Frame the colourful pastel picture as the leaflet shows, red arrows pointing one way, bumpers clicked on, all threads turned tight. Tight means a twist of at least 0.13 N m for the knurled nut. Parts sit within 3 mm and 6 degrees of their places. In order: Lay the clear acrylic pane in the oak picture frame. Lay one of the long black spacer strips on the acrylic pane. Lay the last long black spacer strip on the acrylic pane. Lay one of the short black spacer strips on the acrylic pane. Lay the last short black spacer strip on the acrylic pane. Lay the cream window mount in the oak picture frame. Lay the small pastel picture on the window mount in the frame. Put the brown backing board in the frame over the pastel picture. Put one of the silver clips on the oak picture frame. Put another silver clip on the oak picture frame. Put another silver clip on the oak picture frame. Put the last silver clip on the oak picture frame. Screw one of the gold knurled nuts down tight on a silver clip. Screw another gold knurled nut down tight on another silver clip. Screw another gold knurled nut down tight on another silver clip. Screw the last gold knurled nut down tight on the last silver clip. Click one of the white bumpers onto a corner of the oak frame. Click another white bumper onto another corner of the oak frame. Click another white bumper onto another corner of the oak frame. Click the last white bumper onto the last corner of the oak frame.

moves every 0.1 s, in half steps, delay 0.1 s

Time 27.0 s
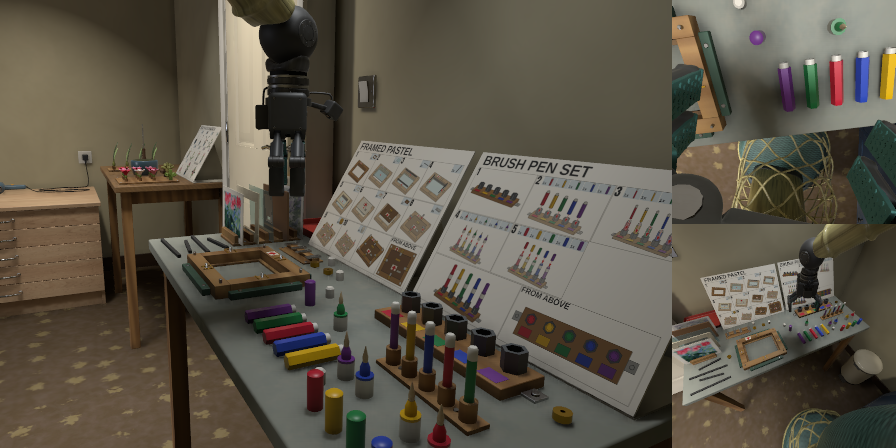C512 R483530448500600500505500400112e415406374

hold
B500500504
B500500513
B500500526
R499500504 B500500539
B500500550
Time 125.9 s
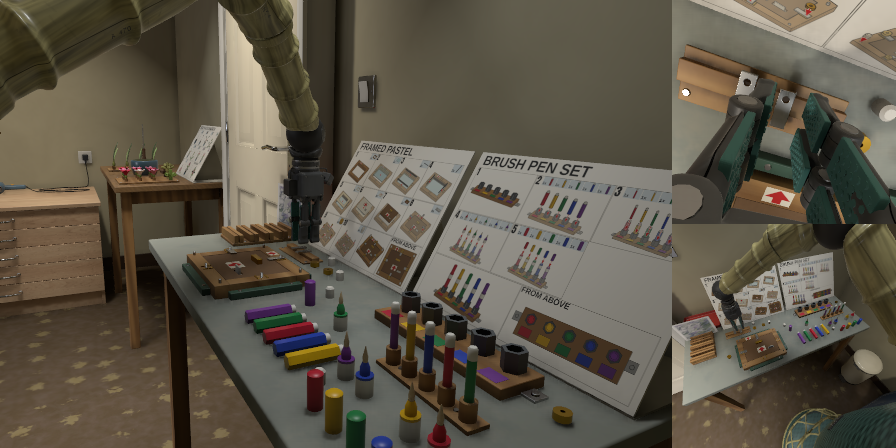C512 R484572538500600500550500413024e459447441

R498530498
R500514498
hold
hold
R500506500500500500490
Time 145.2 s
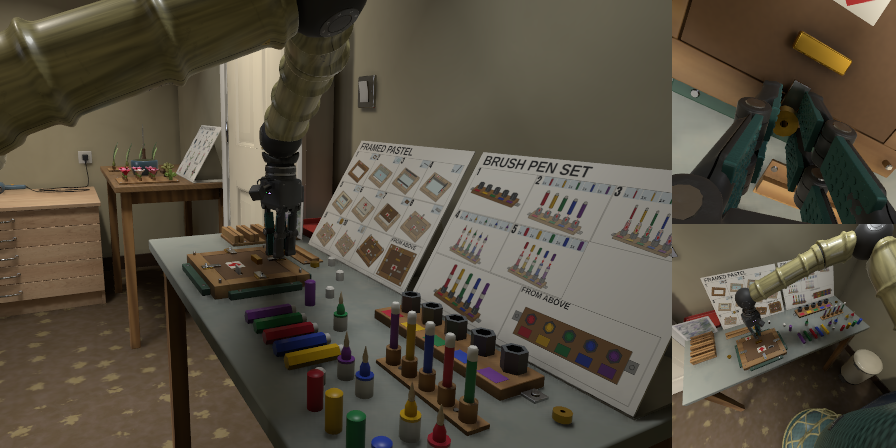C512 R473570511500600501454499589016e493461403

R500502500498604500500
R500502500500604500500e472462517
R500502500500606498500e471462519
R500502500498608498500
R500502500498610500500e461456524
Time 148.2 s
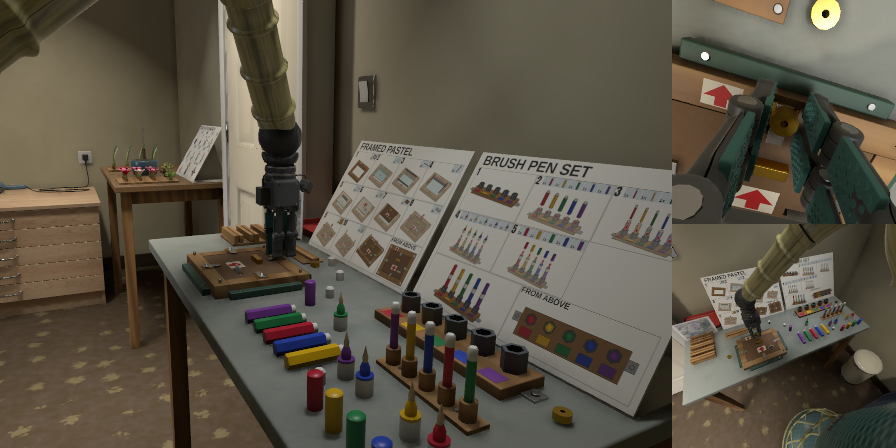C512 R473570511501600500565500424024e462432422

R500500500500388500500e568542459
R498500500500388500500
R500502500500388502500
R498500500500388502500e556548469
R498500500500388500500
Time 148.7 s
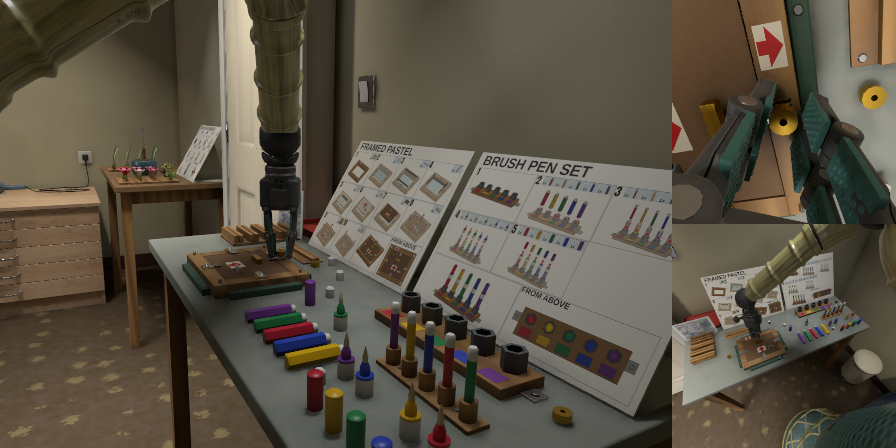C512 R474570511500600500598500522024e479444412

R500502500500392500500e545546475
R498502500500394500500
R500500500500392500500e537546480
R500498500500392500500
R500500500500392500500e532544483
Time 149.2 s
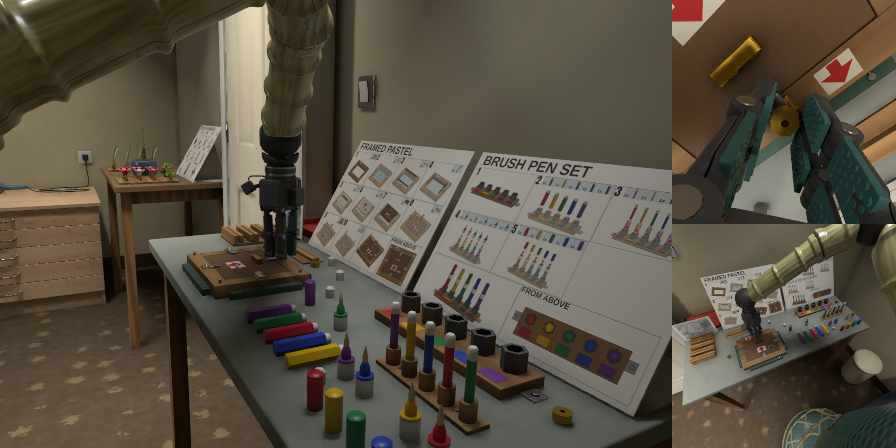C512 R473570511500600500529500596024e489456405

R498500502500394500500
R498502502500396500500e524538486
R498500500500398500500
R500500498500398500500e520534487
R500500500500396502500
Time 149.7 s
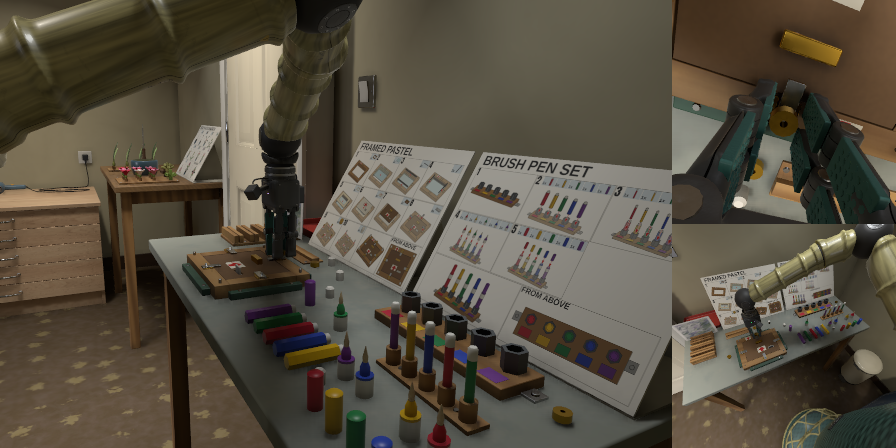C512 R473570511500600500435500576024e495466402

R500500500500398502500e517534491
R500500502500408500476
R498500500500446500500
R498500500500482500500
hold
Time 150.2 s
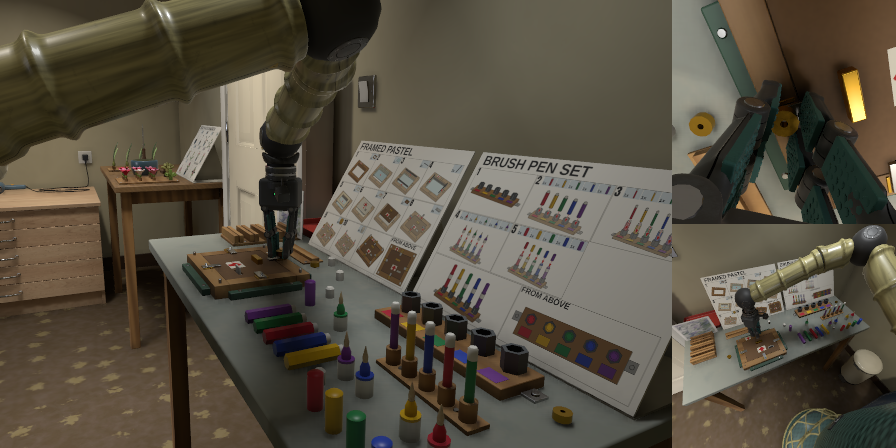C512 R473570511500600500401500512016e498472401

R500500500500510500500
R500500500500550500500e496490501
R498500500500588500500
R498500500500602500500e485470508
R498500500500604500500e485472508
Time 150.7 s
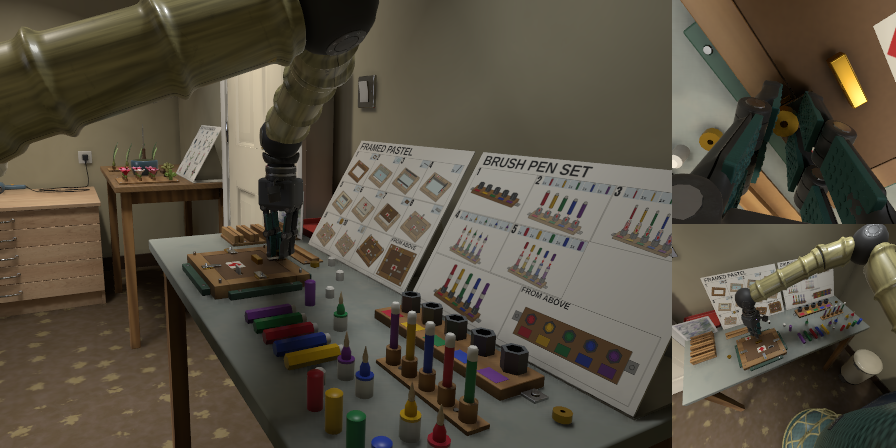C512 R473570511500600500416500555016e496467402

R500500500500604500500
R498500500500606500500e478464512
R498500500500606500500
R500500500500604500500e476464514
R500500500498604500500
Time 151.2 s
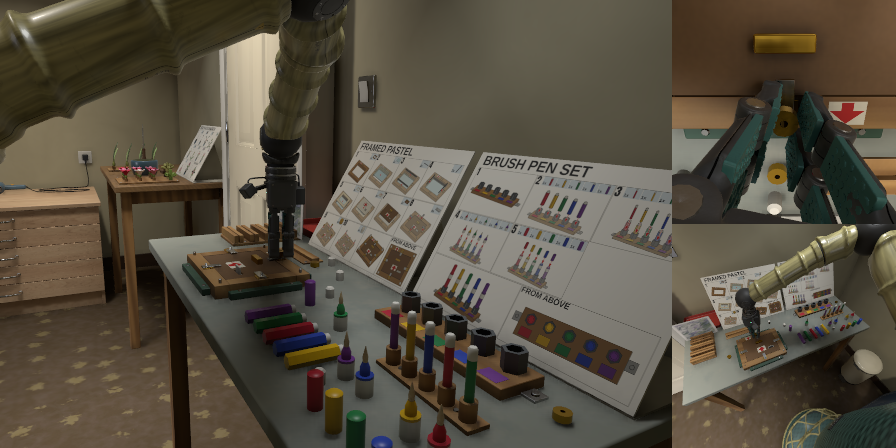C512 R473570511500600501501499600016e490457405

R500500500498608500500e471460519
R498500500498610498500
R500500500498610500500e461458524
R500500500498608500500e461460522
R500500500500612500500
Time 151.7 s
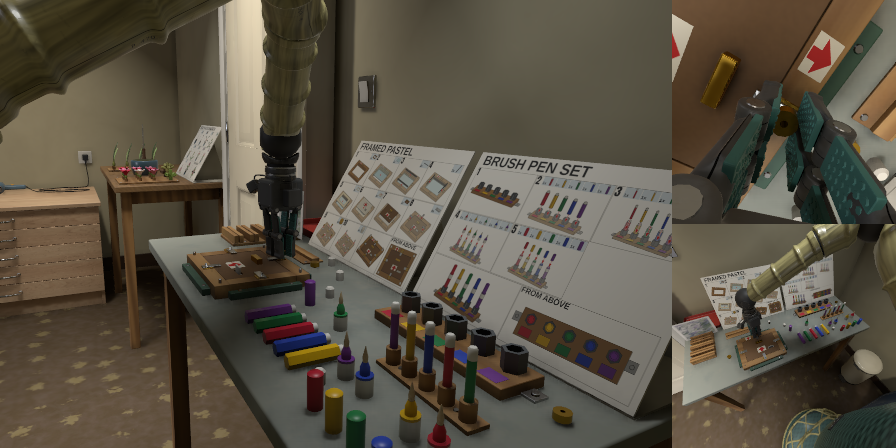C512 R473570511500600500587500550016e480446411

R500500500500616500500e448454530
R500498500498616500500
R500498500498614500500e439456536
R498498500498614500500
R498498500498614498500e431460539
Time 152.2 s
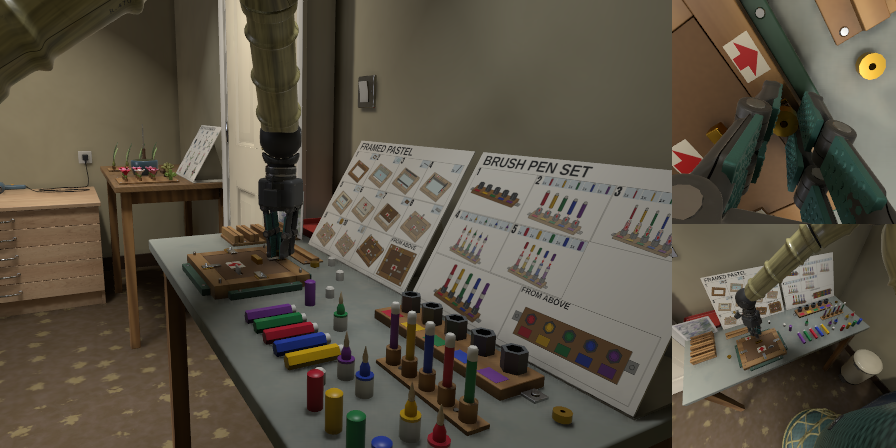C512 R473570511500600501584501445016e464433420

R500498500498616498500
R500498500498616500500
R500498500498614498500e422472545
R500498500498614498500
R500498500498614498500
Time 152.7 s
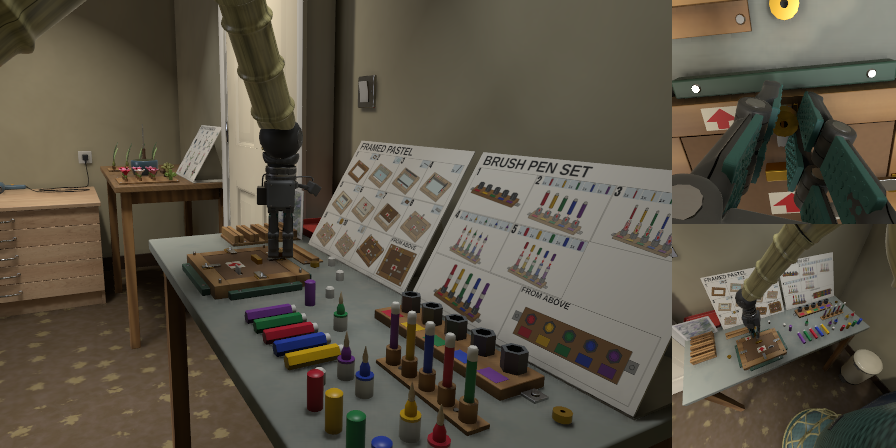C512 R473570511500600501488501401016e444426432

R500498500498604500500
R500498500500560500500e461494522
hold
hold
hold
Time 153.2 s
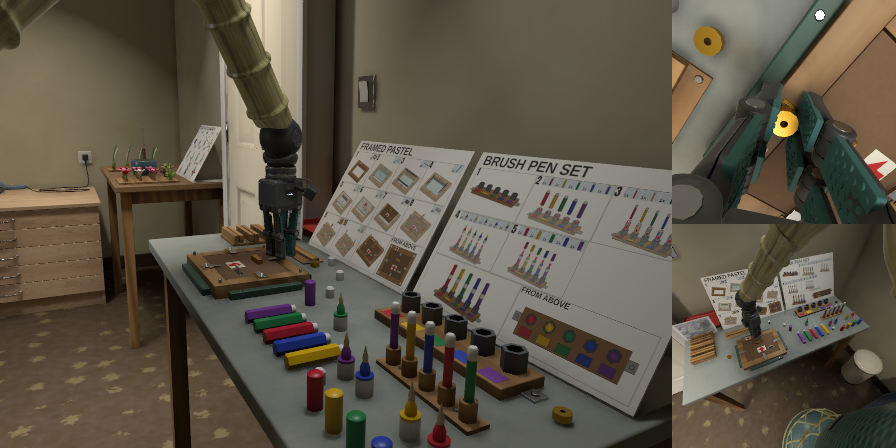C512 R474570511500600501434501425016e435424438

hold
hold
R498496500
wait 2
R500496500498502500510
R500496500498502500508
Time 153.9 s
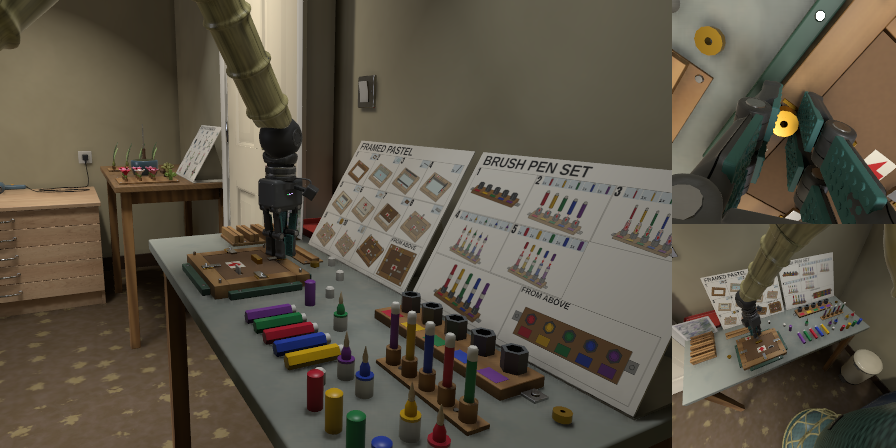C512 R473570511500600501434501425016e434424438

R498496500500500500500
hold
hold
R500502500500470500500
R500500500500422500500e556508469
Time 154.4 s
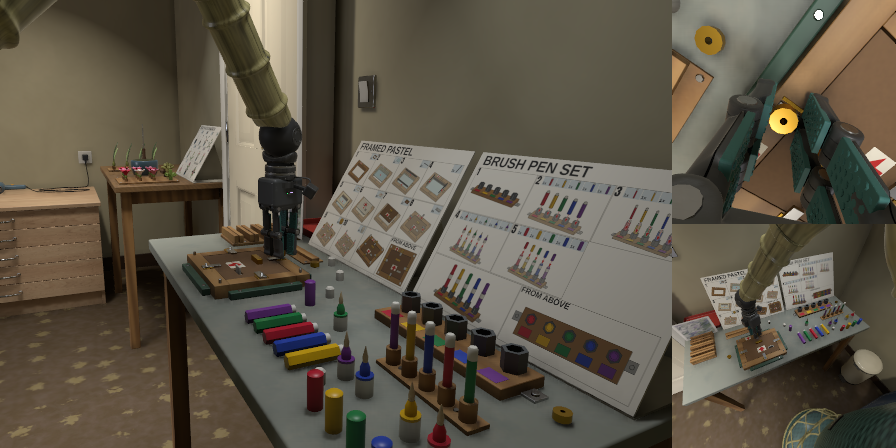C512 R473569511500600500436500423024e436424437

R502500498500394500500
R502500498500388500500e576518456
R498500500500388500500
R498500502500388500500
R500500500500386500500e574534458
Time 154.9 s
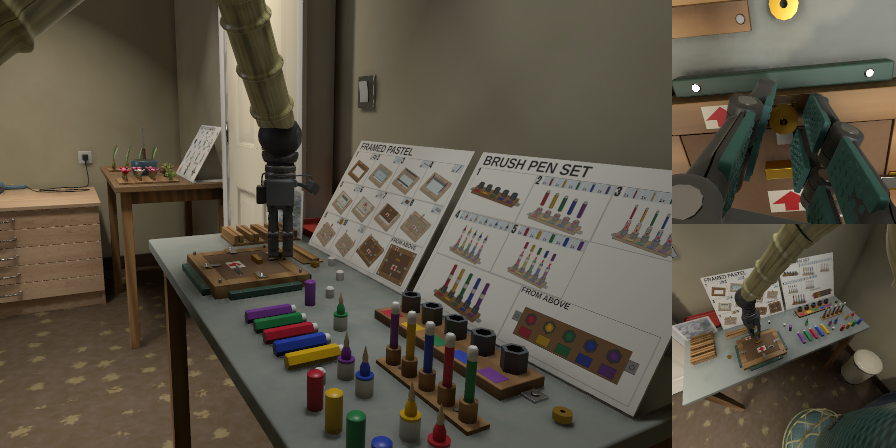C512 R473569511500600500531500405024e455429425

R500500500500386500500
R500500500500388500500
R498500500500388500500e567544461
R498500500500388500500
R502502500500388502500
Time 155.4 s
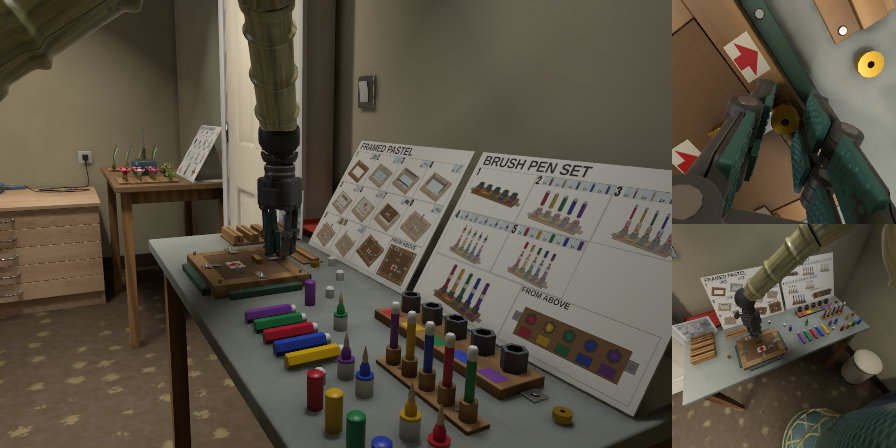C512 R473569511501600500599499484024e474440414

R500500500500390502500e554550469
R498500500500390500500
R500500500500392500500e541546479
R500500500500392500500
R500502500500392500500e535544480
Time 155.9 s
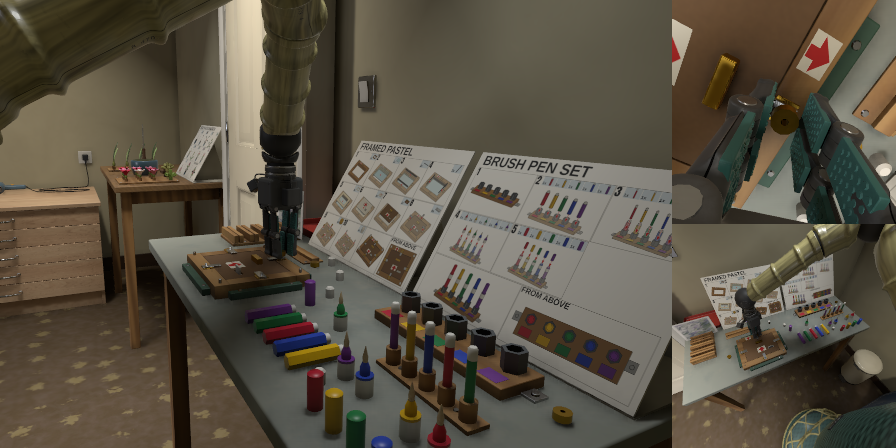C512 R473570511500600500562500578024e486453407

R498502500500392500500
R498500500500394500500e530542483
R498500500500394500500
R500500500500396500500e524538486
R500500500500398500500
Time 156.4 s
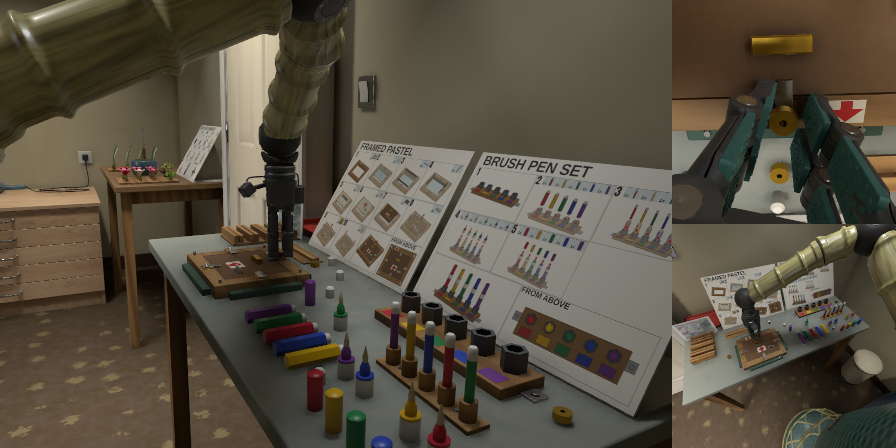C512 R473570511500600500465500594024e494464403

R498500500500398500500e519534489
R498500500500396500500
R500502500500398500476e515532492
R500498500500428500500
R500500500500472502500
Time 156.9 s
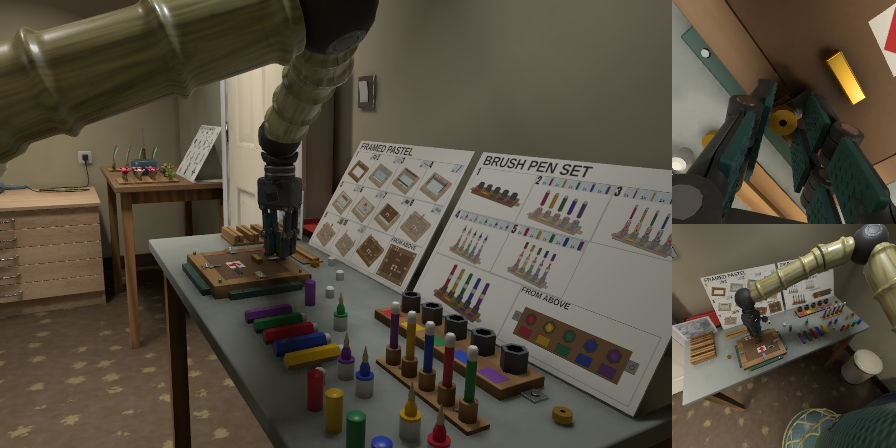C512 R473570511500600500403500526020e498472400

hold
R498498500500502500500
R498498500500532500500
R498498500500576500500e491478506
R498498500500598500500
